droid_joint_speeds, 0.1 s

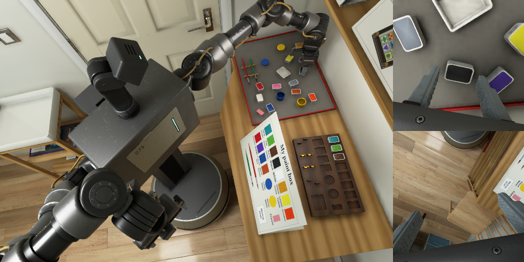R joints 143 26 -91 120 -83 52 -172, 354 -154 490, 0 0 -100, 0 100 0, 110. L joints 74 91 -108 65 -59 14 98, 238 789 48, -1 0 -100, -52 85 0, 54. Torso joints 789. Base. Camera 533 -78 1178, -39 21 -90, 73 67 -16

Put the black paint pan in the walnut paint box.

[0.00, 0.01, 0.00, 0.01, 0.00, 0.00, 0.00, 0.00, -0.15, -0.08, -0.12, -0.02, 0.26, 0.08, 0.13, 0.51, 0.000, 0.000, 0.000, 0.00]
